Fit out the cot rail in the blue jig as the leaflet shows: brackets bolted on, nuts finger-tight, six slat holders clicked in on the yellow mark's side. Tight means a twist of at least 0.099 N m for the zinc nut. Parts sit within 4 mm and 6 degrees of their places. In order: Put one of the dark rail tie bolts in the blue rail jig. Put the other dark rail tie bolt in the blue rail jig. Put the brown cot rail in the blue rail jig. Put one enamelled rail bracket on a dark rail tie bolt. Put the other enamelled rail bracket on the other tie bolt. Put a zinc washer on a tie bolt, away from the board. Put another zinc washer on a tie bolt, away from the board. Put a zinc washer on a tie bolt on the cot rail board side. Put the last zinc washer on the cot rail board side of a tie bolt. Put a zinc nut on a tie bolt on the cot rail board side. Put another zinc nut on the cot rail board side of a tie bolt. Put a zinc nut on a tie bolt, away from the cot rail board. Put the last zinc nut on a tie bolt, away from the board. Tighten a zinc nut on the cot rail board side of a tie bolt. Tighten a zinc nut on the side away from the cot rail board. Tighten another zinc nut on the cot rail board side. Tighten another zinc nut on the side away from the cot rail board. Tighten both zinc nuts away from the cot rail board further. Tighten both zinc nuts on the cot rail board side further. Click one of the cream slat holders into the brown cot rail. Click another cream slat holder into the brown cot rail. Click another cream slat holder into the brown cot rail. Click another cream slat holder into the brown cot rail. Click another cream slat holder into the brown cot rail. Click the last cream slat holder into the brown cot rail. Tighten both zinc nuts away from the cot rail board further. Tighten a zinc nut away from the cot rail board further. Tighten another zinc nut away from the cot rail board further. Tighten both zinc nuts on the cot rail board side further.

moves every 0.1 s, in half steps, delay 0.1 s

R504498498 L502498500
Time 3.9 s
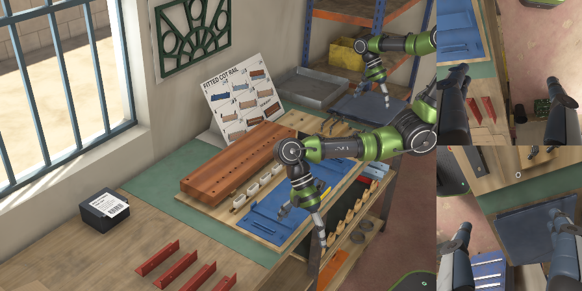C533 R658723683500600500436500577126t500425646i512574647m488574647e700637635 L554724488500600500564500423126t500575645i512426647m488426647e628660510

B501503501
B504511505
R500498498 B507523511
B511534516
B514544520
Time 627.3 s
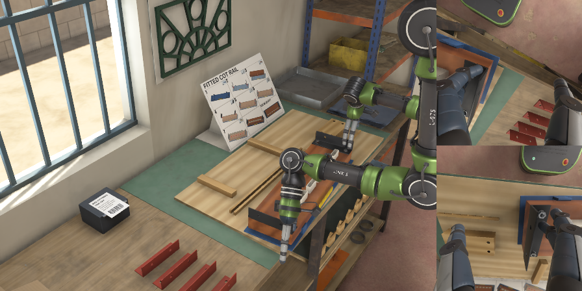C533 R624732626500600500453500412126t500414641i512575646m488558648e680666553 L545738493500600500471501404126t500586640i512447644m488424645e620665462

L467500520500570502500i500500503m500503501
L467500524500574502500i500504504m500504501
L469500527500576502500i500508505m500502501
L471502529500576502500i500511504
L474504533500576504500i500514502m500499499
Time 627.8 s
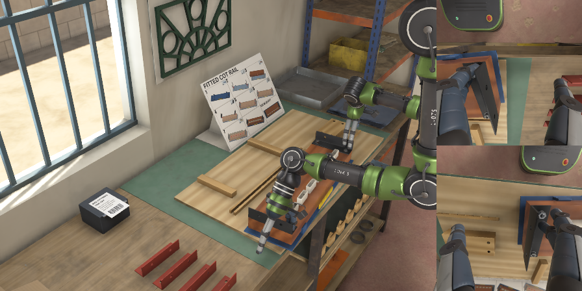C533 R624732626500600500453500412126t500414641i512575646m488558648e680666553 L538737497502600501427502432126t500586640i512444648m488428647e620665462

L479502530500564504500i500516500m500498499
L486500521500544504500i500512499
L491498509500522504500i500508498
L496498502500510504500i500503497m500500501
Li500502497m500501500
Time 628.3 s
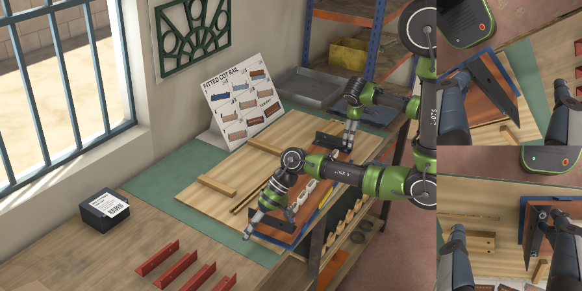C533 R624732626500600500453500412126t500414641i512575646m488558648e680666553 L535737502502600500408501462126t500586640i512448647m488426646e620665462

Li500503497
L500498498i500504499m500501500
Li500506501
L500496498i500507503
L501490494502494500500i500508505
L503482490502486500500i500510505
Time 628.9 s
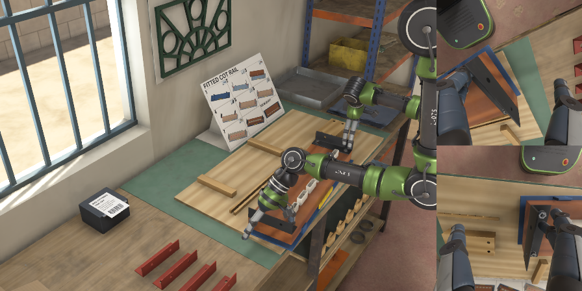C533 R624732626500600500453500412126t500414641i512575646m488558648e680666553 L535737502500600500407500463126t500586640i512447646m488427647e621664461

L510478481500466500500i500510505
L515476472500448500500i500510502
L522480464500432500500i500509499
L528486463500424500500i500500497
L530492465498424500500i500492495
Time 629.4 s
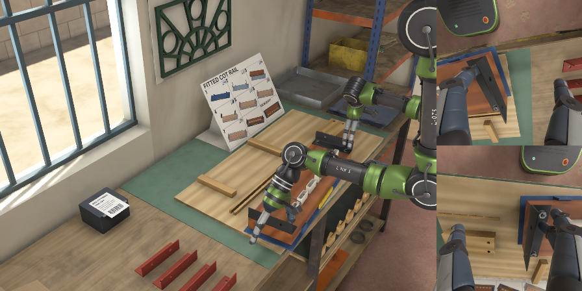C533 R624732626500600500453500412126t500414641i512575646m488558648e680666553 L537733498500600501424501435126t500586640i512450649m488427647e621664461

L531496471498432500500i500491494
L522498482498454500500i500492494
L513500491498476500500i500500499
Li500504502m500499500
hold
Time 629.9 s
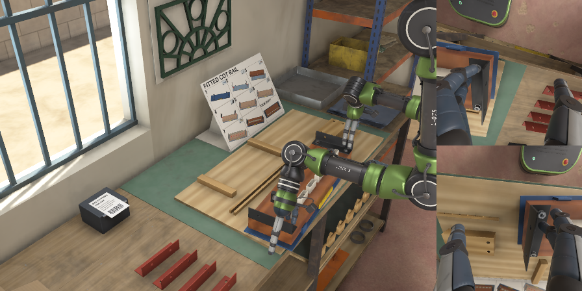C533 R624732626500600500453500412126t500414641i512575646m488558648e680666553 L542732494499600500453500412126t500586640i512443643m488427647e621664461

hold
Li500502501
L500498498i500496502m500505500
Li500495502
Li500494501m500506500
Li500493500m500507500
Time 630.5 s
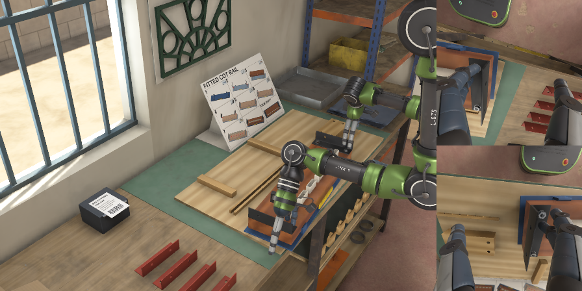C533 R624732626500600500453500412126t500414641i512575646m488558648e680666553 L542732494500600500453500412126t500586640i512442647m488431647e621664461

Li500493500m500508500
Li500493500m500509500
Li500493500m500509500
Li500493499
Li500493499
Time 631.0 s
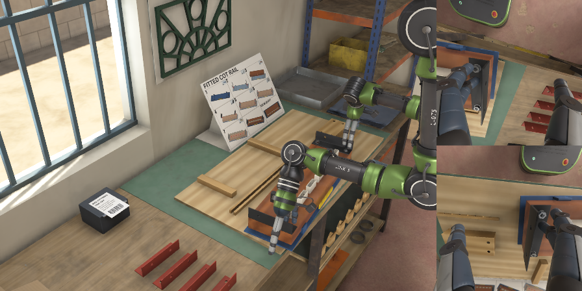C533 R624732626500600500453500412126t500414641i512575646m488558648e680666553 L542732494500600500453500412126t500586640i512432647m488443647e621664461

Li500493499m500502500
Li500495499
hold
hold
L508502497500490500500
L513506495502478498500
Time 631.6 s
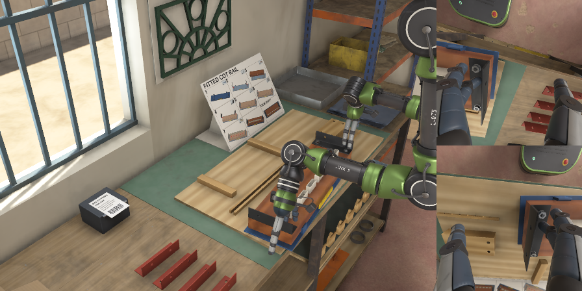C533 R624732626500600500453500412126t500414641i512575646m488558648e680666553 L542732494500600500453500412126t500586640i512424646m488445647e621664461

L521510494502464498500
L523512493500456500500
L525512493500456500500
L521512492500460500500
L517516494500472498500
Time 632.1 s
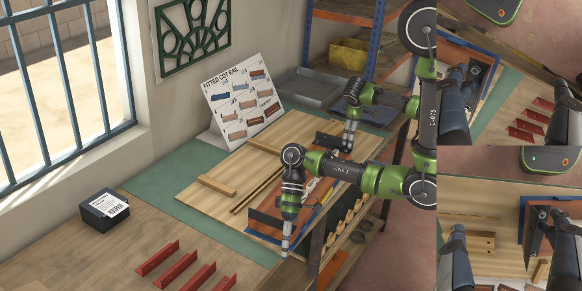C533 R624732626500600500453500412126t500414641i512575646m488558648e680666553 L546734493500600500478500402126t500586640i512424646m488445647e620665462

L511520495500484498500
L506516497
L502510498500498500500
L502504498m500501500
Lm500502500
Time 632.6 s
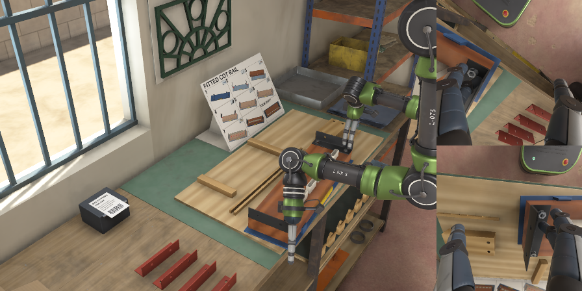C533 R624732626500600500453500412126t500414641i512575646m488558648e680666553 L547737492500600501488501401126t500586640i512424646m488445647e619665462

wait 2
Li500505500m500495501
Li500507501m500497502
Li500507501m500499503
Li500510502m500499503
Li500512502m500497502
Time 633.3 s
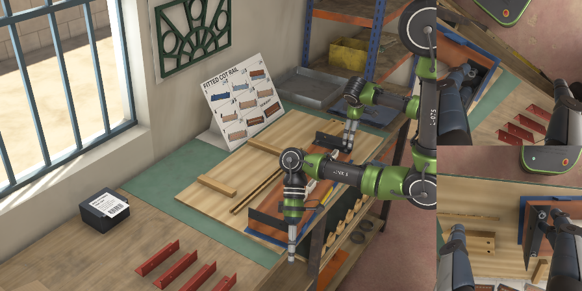C533 R624732626500600500453500412126t500414641i512575646m488558648e680666553 L547737492500600502488502401126t500586640i512429646m488445648e620665462

Li500514502m500492500
Li500516502m500485498
Li500518502m500479495
Li500518501m500474492
Li500515500m500474492
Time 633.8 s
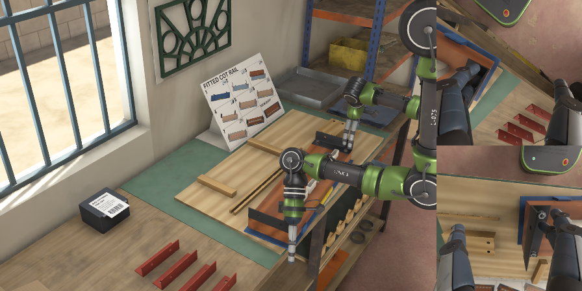C533 R624732626500600500453500412126t500414641i512575646m488558648e680666553 L547737492500600502488502401124t500586640i512446648m488443650e620665462

Li500506498m500475491
Li500502497m500477490
Li500497497m500498500
Li500492497m500508504
L494502499498516500500i500488499m500514507
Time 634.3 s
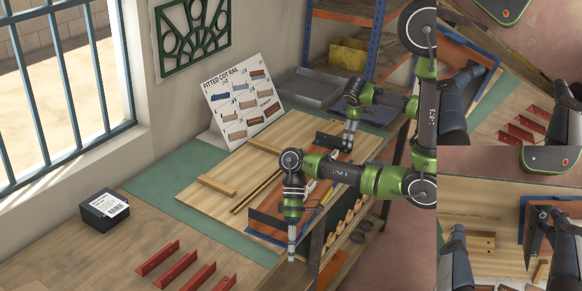C533 R624732626500600500453500412126t500414641i512575646m488558648e680666553 L547737493501600501488501401126t500586640i512452645m488415641e619665462

L477500503500544500500i500489501
L464500512500568500500i500497503
L458500517500582502500i500503504m500504501
L459500524500586502500i500506505m500505502
L461502528500588504500i500508504m500506502
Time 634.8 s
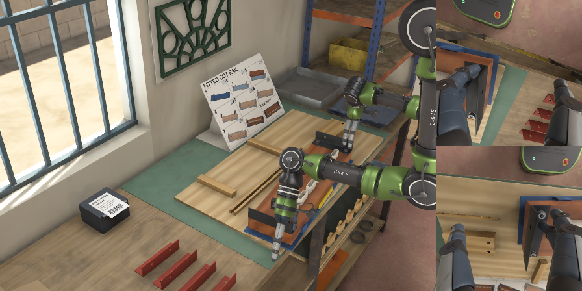C533 R624732626500600500453500412126t500414641i512575646m488558648e680666553 L542737494502600501452502412126t500586640i512444647m488428646e619665462

L464504532500588504500i500511503m500505502
L468504537500588504500i500514500
L474504533500574504500i500512499m500501500
L481500522499550506500i500508498m500498499
L489496511499526506500i500507498m500496498
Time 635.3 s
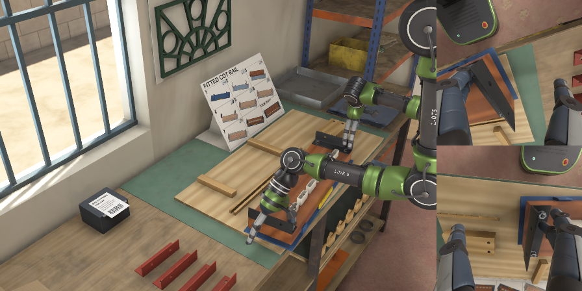C533 R624732626500600500453500412126t500414641i512575646m488558648e680666553 L536737501503600500410503456126t500586640i512444648m488431647e620665462

Li500507498m500496499
L498496500i500507498
Lm500499500
Li500508500m500502501
Li500508502
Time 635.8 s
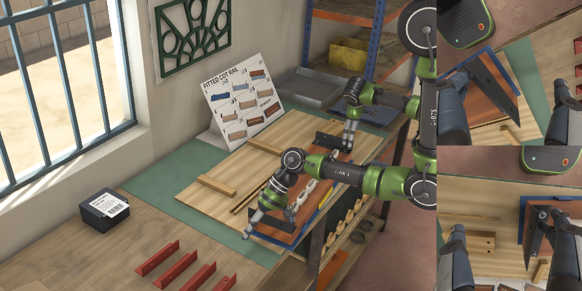C533 R624732626500600500453500412126t500414641i512575646m488558648e680666553 L535737503501600500407501462126t500586640i512448645m488426646e621664461

Li500507504
L501490494502494500500i500507504
L503484490502486500500i500507504m500501500
L508478481500466500500
L513476471500448500500i500507500
L522480466498432500500i500504498
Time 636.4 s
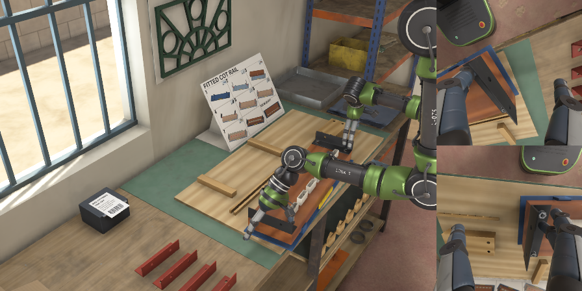C533 R624732626500600500453500412126t500414641i512575646m488558648e680666553 L535735501500600501411501455126t500586640i512448649m488429647e621664461

L528486465500424500500i500496496
L530490467498424500500i500492494
L529494473498432500500i500491494
L522498482498454498500i500498499
Li500503502m500499500
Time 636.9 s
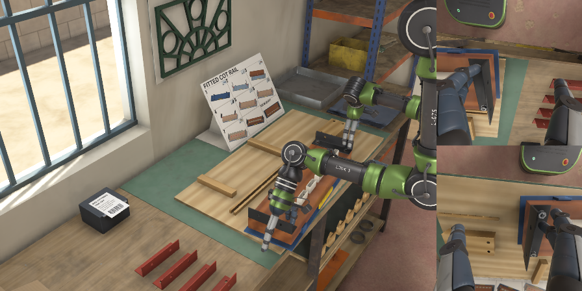C533 R624732626500600500453500412126t500414641i512575646m488558648e680666553 L540732495500600501444500417126t500586640i512444644m488429647e621664461

Li500505503
L502498498500498500500i500504502
hold
Li500501501
hold
Li500495502m500506500
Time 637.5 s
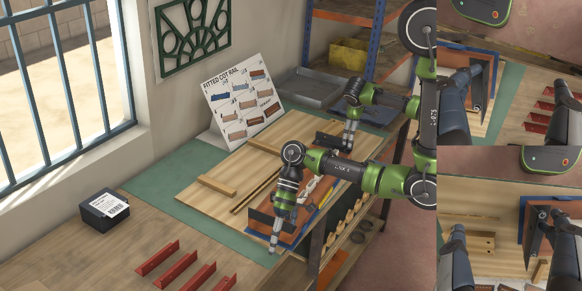C533 R624732626500600500453500412126t500414641i512575646m488558648e680666553 L542732494500600500453500412126t500586640i512447647m488428647e620664461

Li500493501
Li500493501m500506500
Li500492500m500508500
Li500492500m500509500
Li500492499m500509499
Li500492499m500507499
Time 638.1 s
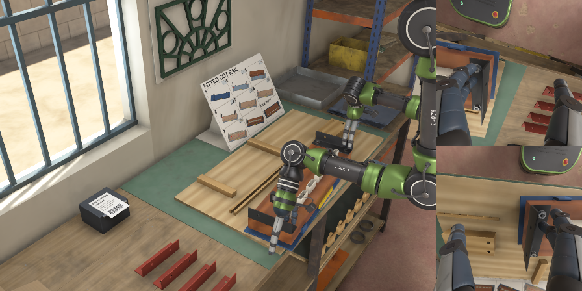C533 R624732626500600500453500412126t500414641i512575646m488558648e680666553 L542732494500600500453500412126t500586640i512436648m488439647e620664461

Li500492498
Li500492498
Li500495499
hold
hold
